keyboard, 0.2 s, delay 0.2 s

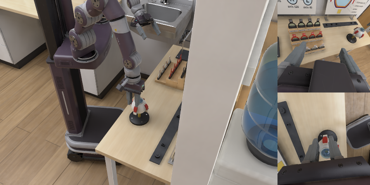R -30 903 908, 1 99 -12, -89 6 45, 28. L 67 819 1368, 46 54 -70, -79 -11 -60, 94. Base. Camera 1062, 0 68 73, 100 1 0

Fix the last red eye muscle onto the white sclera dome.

R> a5 r23 w3 k3 z62
